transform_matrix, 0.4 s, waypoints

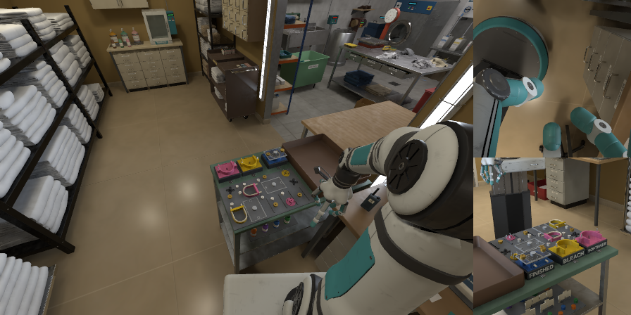R 402 -177 1144, 0 0 -100, -46 -89 0, 37, tips 0 -26 147, 111 -36 131, 15 22 147, -16 21 147, -111 -36 131. Base. Camera 23 184 1786, 72 -2 -70, -2 -100 0
matrix: 0.886 -0.463 -0.002 0.402 -0.463 -0.886 0.003 -0.177 -0.003 -0.001 -1.000 1.144; gripper: 0.037; thumb: 0.000 -0.026 0.147; index: 0.111 -0.036 0.131; middle: 0.015 0.022 0.147; ring: -0.016 0.021 0.147; little: -0.111 -0.036 0.131
base: 0.000 0.000 0.000

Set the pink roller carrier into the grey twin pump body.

matrix: 0.886 -0.463 0.000 0.399 -0.463 -0.886 0.001 -0.175 -0.001 -0.001 -1.000 1.145; index: 0.114 -0.037 0.128; little: -0.114 -0.037 0.128
base: 0.007 -0.004 0.012
